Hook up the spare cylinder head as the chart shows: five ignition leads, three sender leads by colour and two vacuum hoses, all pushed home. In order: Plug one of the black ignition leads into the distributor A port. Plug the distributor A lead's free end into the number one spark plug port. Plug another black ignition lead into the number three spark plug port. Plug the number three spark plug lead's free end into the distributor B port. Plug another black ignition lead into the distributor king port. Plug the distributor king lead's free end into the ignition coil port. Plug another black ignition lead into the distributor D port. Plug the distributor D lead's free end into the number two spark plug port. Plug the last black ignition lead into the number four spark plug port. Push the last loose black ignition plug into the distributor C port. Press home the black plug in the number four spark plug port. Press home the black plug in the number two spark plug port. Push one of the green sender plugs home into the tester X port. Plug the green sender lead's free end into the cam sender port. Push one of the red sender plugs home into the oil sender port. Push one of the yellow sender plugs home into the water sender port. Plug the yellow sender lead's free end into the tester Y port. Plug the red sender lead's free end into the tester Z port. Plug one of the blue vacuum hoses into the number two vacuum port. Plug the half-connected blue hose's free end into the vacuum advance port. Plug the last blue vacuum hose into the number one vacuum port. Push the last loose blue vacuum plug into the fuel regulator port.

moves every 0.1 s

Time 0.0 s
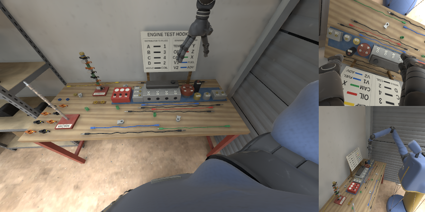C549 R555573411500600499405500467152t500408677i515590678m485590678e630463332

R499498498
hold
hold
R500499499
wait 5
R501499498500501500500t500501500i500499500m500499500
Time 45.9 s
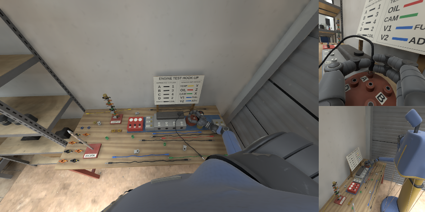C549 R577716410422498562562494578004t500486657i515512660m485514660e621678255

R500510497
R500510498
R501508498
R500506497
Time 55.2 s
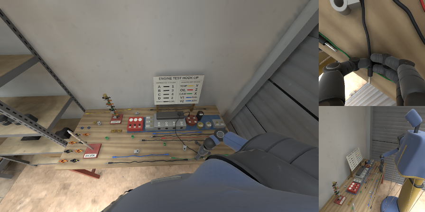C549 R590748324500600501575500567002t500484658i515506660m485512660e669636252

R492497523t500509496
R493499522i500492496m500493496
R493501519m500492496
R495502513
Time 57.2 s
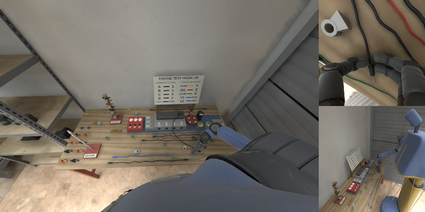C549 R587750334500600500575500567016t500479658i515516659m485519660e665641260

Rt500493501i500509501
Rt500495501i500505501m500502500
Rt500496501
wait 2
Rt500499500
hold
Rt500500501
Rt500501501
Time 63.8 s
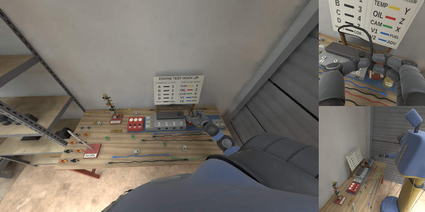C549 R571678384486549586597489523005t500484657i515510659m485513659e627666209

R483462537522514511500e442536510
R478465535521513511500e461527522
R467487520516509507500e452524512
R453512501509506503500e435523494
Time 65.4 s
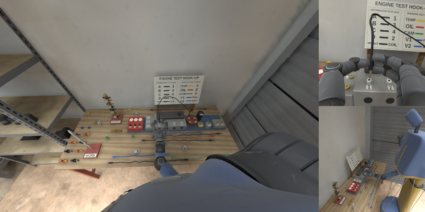C549 R504704385498499600600498502005t500484657i515510659m485513659e572688215

R499514522500499497500e493505518
R500508514e491503507
R500502505
R499499500
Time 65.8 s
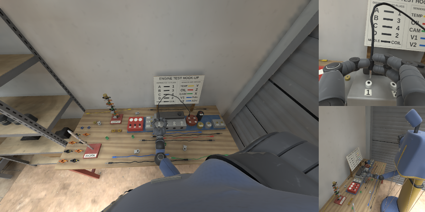C549 R503709392498499600600496502005t500484657i515510659m485513659e569689219

hold
hold
hold
hold
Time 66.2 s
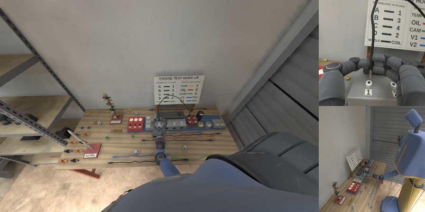C549 R503709392497499600600496503005t500484657i515510659m485513659e569689219

hold
hold
hold
hold
hold
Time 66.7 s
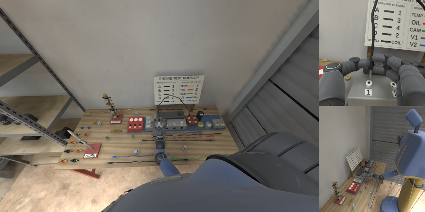C549 R503709392497500600600496503005t500484657i515510659m485513659e569689219

hold
hold
hold
hold
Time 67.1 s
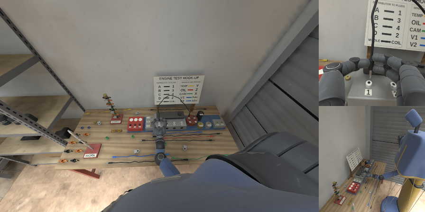C549 R503709392497500600600496503005t500484657i515510659m485513659e569689219

hold
hold
hold
hold
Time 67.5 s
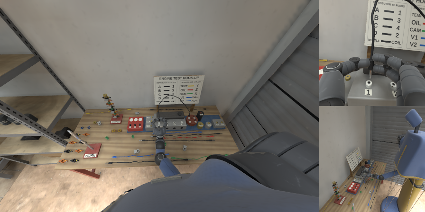C549 R503709392497500600600496503005t500484657i515510659m485513659e569689219

hold
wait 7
R500500499
R500504496503500502500
R499508494505500503500
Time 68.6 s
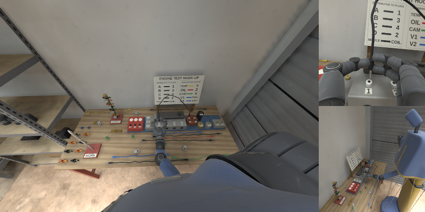C549 R503711391497497600600497503005t500484657i515510659m485513659e569689219

R499507495504500503500
R499504498
R500502501
R500503502
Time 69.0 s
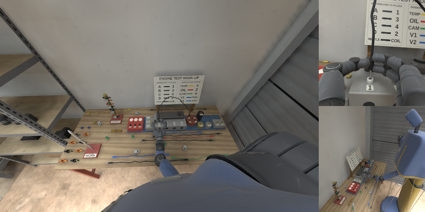C549 R503713391498495600600499502005t500484657i515510659m485513659e568689219

R500506500
R499508498
hold
Rt500515492i500488494m500487494
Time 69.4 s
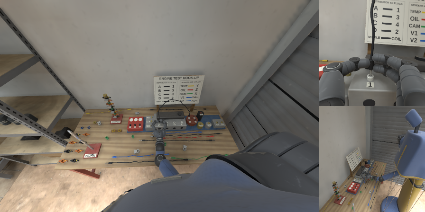C549 R503715391497494600600499502005t500484658i515510659m485513659e567689220

hold
hold
hold
Rt500515491i500487494m500486493
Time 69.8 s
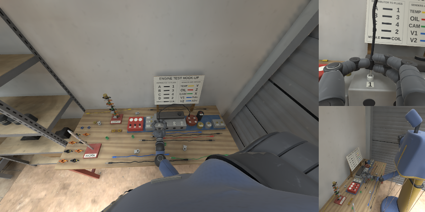C549 R503715391497495600600499502004t500484658i515510659m485513660e567689220

R500501499
R500504499
R499507499
R499510499
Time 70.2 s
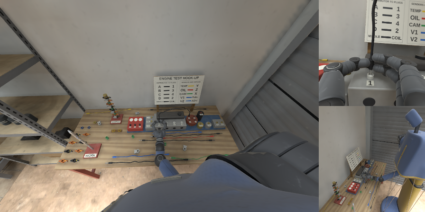C549 R503717392498494600600499502004t500484658i515510660m485513660e567690220

R499513498e501501504
R499511498e505501506
R499509497t500516490i500487492m500485492e506501506
R500510497
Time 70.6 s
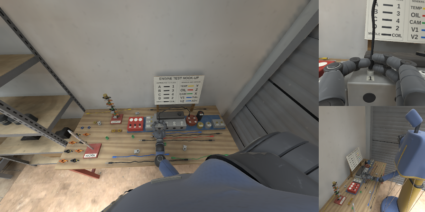C549 R503721392498494600600499502003t500485658i515510660m485512661e568690223

R499507498t500514492i500488494m500487493
R499505498t500515491i500488493m500486493
R499503498
R499501498t500516490i500487492m500485492
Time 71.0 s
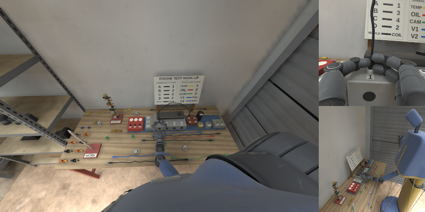C549 R503721392498494600600499502003t500485659i515509660m485512661e568690223

R499499499
hold
hold
hold
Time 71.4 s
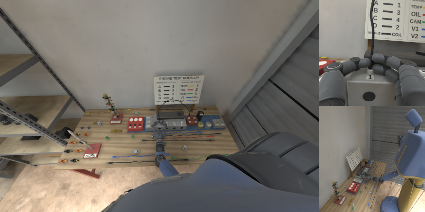C549 R503721391498495600600499502003t500485659i515509660m485512661e568690222

hold
hold
hold
hold
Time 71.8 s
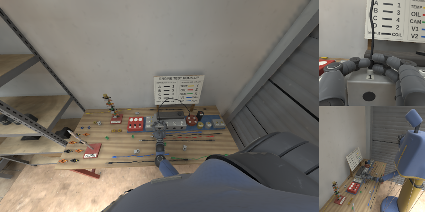C549 R503721391498495600600499502003t500485659i515509660m485512661e568690222

hold
Rt500515491i500488493m500487492
Rt500508495i500496496m500494496
Rt500500499i500505499m500503498
Rt500496500i500508500m500505499
R499498499i500508500m500505499
Rt500496500i500507501m500504500
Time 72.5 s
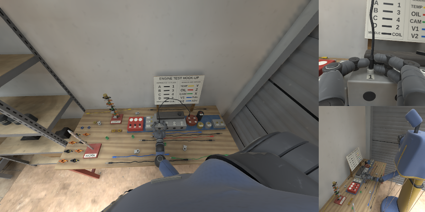C549 R503721391498495600600499502010t500483658i515514660m485515660e568690222

Rt500499500i500502500m500502500
hold
Rm500499500
hold
R499496500499500498500
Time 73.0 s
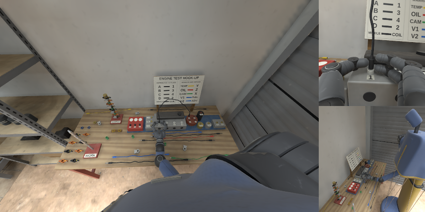C549 R503721391497495600600499502014t500481659i515518660m485517660e568690222

R498493501496500496500
R498493502495500496500
R499496500
hold
